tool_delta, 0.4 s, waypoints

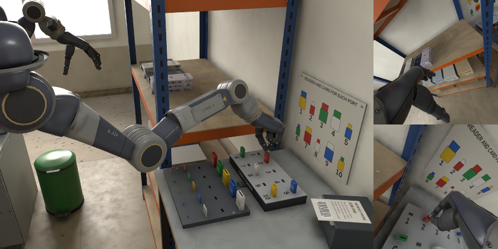R 246 512 866, 8 100 2, 99 -8 13, 0, tips 16 40 124, 17 50 125, 6 45 63, -10 43 56, -22 42 50. L -377 324 1112, 0 100 0, -85 0 -52, 96, tips 15 12 123, 21 -106 124, 4 -106 125, -13 -107 122, -28 -104 102. Base. Camera 583, -1 44 90, 100 2 0

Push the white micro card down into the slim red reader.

R500500506500500500500t502511496i501489496m500500500r500500500l501499501 L500500500500500500500 B500500500
